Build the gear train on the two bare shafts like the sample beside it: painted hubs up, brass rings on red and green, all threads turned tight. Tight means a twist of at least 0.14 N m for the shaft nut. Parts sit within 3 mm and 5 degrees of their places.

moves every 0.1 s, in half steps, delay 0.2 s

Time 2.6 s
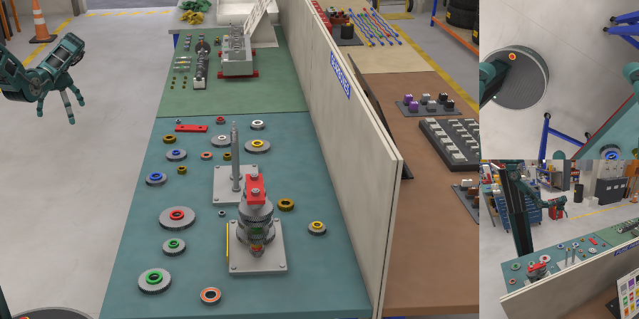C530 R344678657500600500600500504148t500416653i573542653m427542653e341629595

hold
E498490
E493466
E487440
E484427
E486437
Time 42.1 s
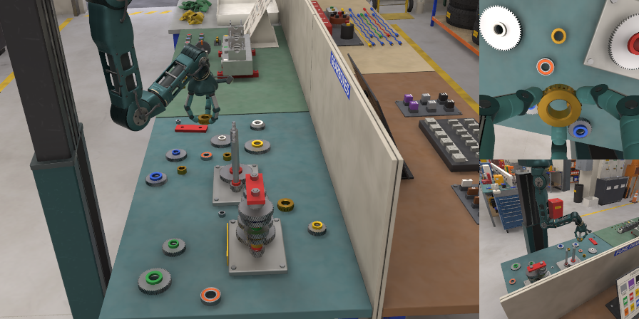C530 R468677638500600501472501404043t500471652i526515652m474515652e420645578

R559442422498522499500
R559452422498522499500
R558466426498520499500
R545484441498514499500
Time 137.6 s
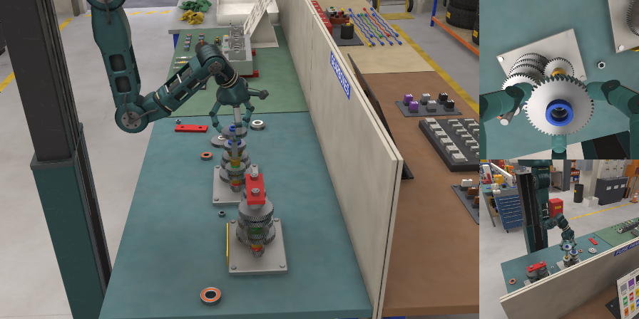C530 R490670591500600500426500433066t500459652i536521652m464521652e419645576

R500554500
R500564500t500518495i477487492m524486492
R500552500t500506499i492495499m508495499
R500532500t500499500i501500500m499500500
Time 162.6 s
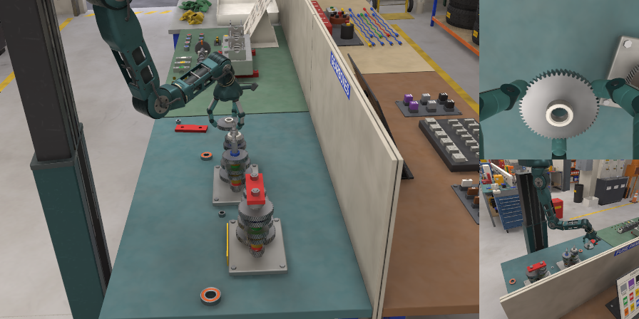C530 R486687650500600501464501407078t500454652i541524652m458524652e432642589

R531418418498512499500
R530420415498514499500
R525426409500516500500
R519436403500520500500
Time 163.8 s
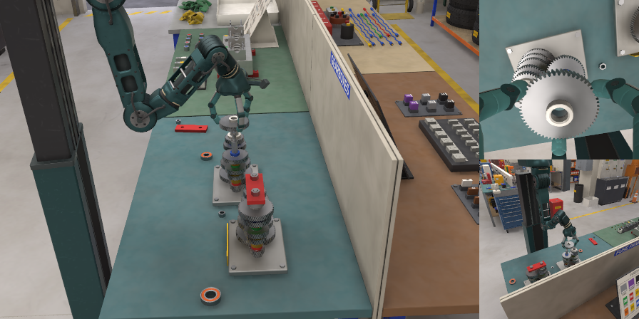C530 R490662591500600500432500427078t500454652i541524652m458524652e426644576

hold
hold
R500512500
R502526501
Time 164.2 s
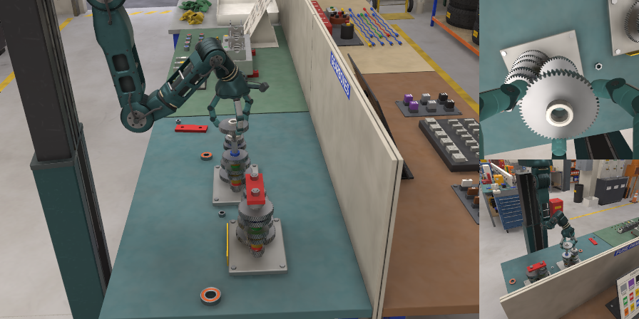C530 R490662591500600500431500428078t500454652i541524652m458524652e425644576

R499532502
R499534502
R498534499500502500500
R498534499
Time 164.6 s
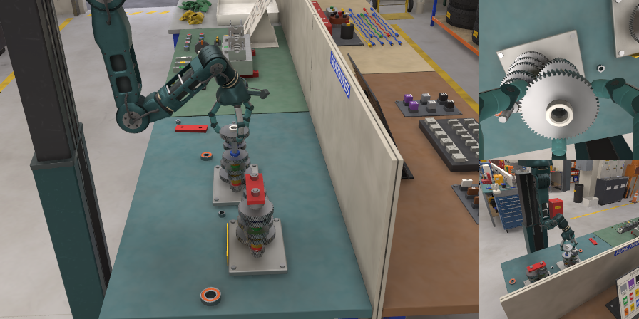C530 R490670591500600500431500428078t500454652i541524652m458524652e421645576

R498538499
R500546500t500519496i475486493m526484493
R500538500t500507499i491495499m509495499
R500522500t500499500i501500500m499500500
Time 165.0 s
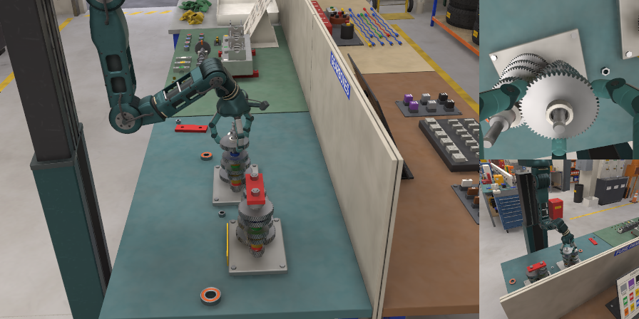C530 R490679591500600500430500428078t500454652i541524652m458524652e416645576

R500508500t500499500
Rt500498500i501501500m499501500
Rt500498500i501501500m499501500
Rt500494500i504503500m496502500
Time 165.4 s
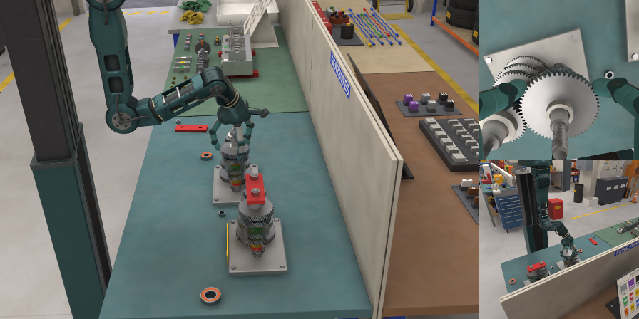C530 R490682591500600500430500428083t500451652i543525652m456526652e415645576

Rt500493500i506503500m495503500
Rt500500501i499500500m501500500
R501486498t500509500i493496500m507496500
R501462496t500512500i489494500m511494500
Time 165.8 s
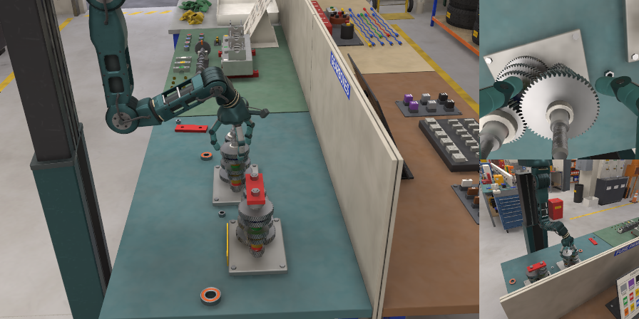C530 R490682591500600500430500428092t500446653i547527652m452528652e415645576

R507446485499500502500t500512499i490494500m510494500
R515440465497500503500t500507499i492495499m508495499
R525448439494500505500t500508498i490494498m510494498
R532460414493502504500t500502500i498499500m503498500
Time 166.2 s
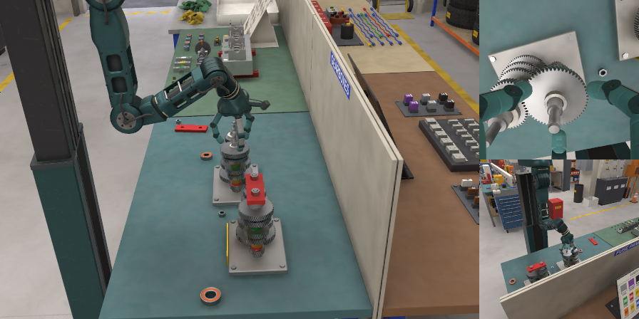C530 R492672587499600499430499428065t500460652i535520652m464521652e422645576

R538472396493504502500t500507499i491495498m508495498
R538480390494506500500t500498501i503502501m498501501
R534486389494508498500i503502501
R527490389495510496500
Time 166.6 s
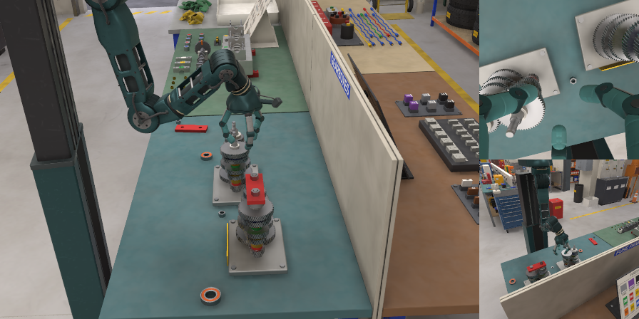C530 R500665563498600494428494431054t500464652i530517651m470518651e435643571

R518492386495512496500
R508496385495512496500
R499498385495512496500
R489500384497514497500
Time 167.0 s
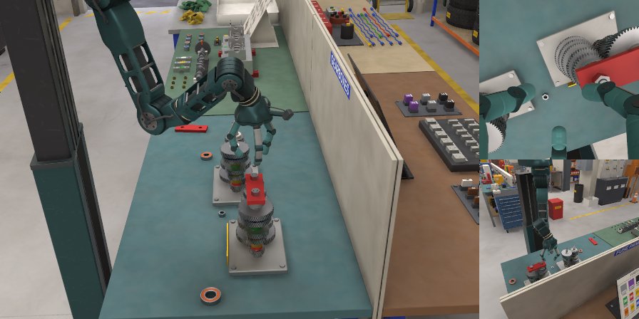C530 R504664540500600492423495437060t500462652i533519652m467519652e442640562

R483498384497516497500
R479496385495516494500
R470500391497518495500
R459508402499518498500
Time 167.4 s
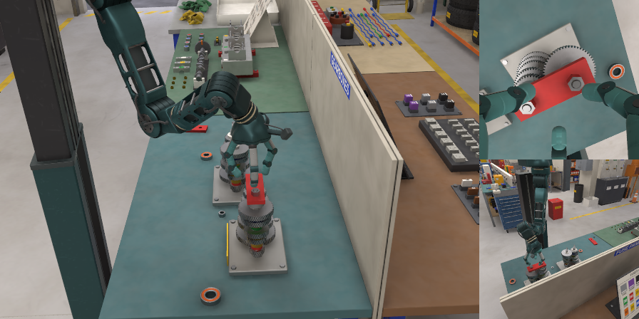C530 R501663515502599490416496446060t500462652i533519652m467519652e443637551

R448528415500518500500
R440552430505518504500
R441572440508520502500
R452586446508520500500
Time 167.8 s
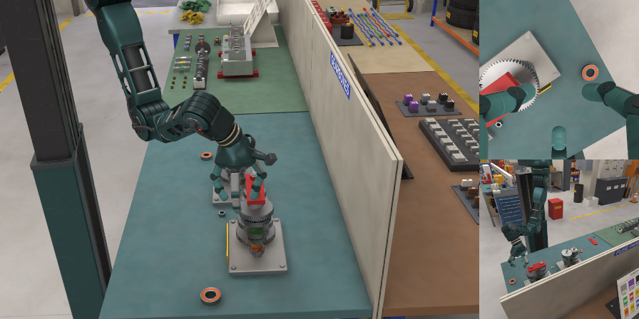C530 R489670495500600492409497458060t500462652i533519652m467519652e439636544

R461598450508522500500
R468600453507524498500
R469600459502526499500
R469598465501524498500
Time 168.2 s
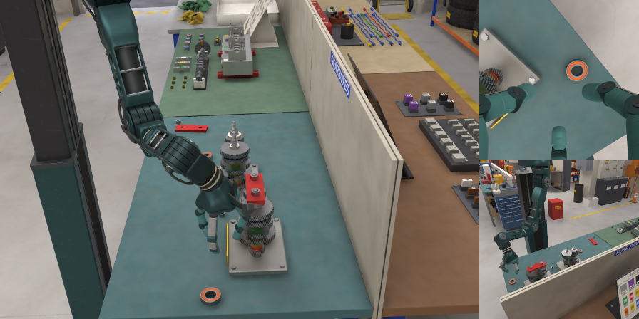C530 R480690484500600499403500474060t500462652i533519652m467519652e435635539

R476580476500518500500
R483558488500512500500
R491534495498506499500
hold
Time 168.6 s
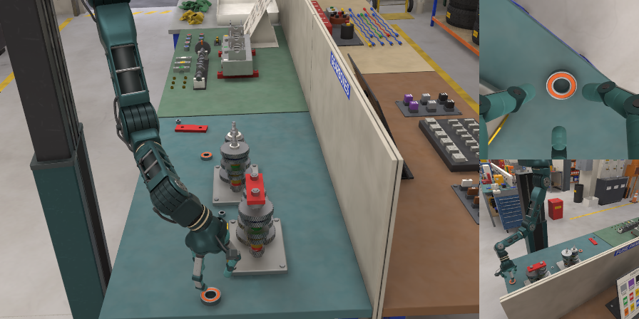C530 R474708479500600501401500488060t500462652i533519652m467519652e433633535

hold
hold
R499500502
hold
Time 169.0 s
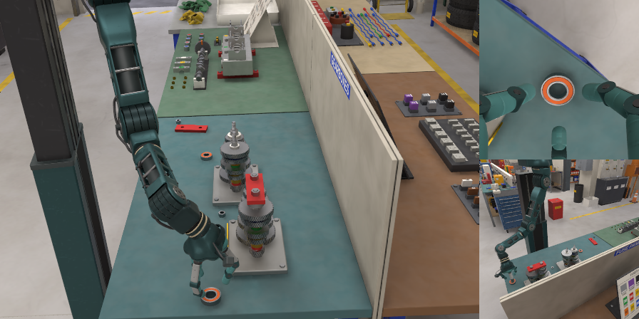C530 R474710478500600500401500489060t500462652i533519652m467519652e433633535

hold
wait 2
R499514502
R499528502
R502534501500502500500
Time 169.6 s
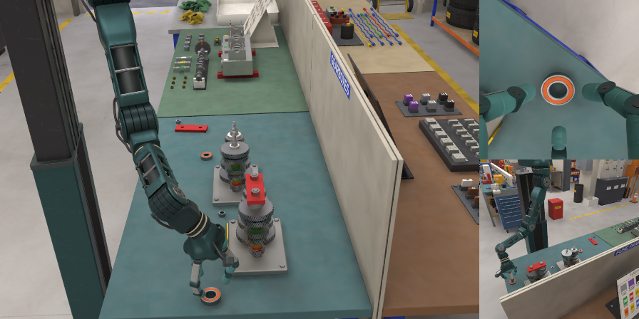C530 R474711479500600500401500489060t500462652i533519652m467519652e433633535

R502534501
R502530501
R500522500
R499516502
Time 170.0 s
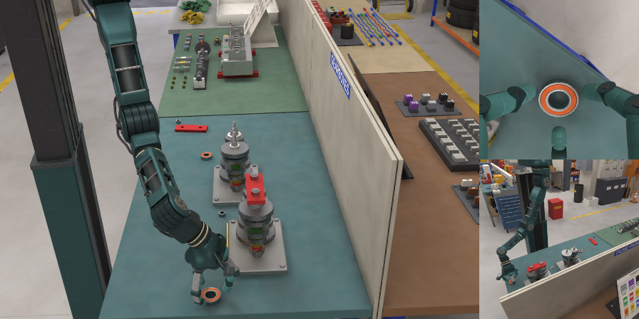C530 R474719479500600500401500490060t500462652i533519652m467519652e435631532

R500510500
hold
R500502500
hold
